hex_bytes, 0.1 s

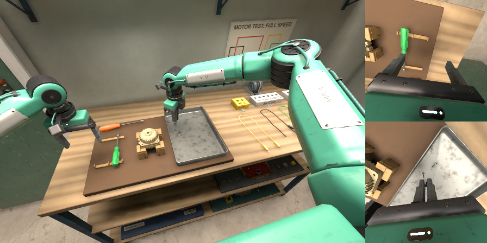R -34 478 538, -1 100 0, 47 0 88, 6. L -358 420 347, 0 100 0, -97 1 -26, 98. Base. Camera 582, 0 68 73, 100 0 0

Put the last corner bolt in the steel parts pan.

7FB8138C3800800800F1C7F37888018008008001C1800800800
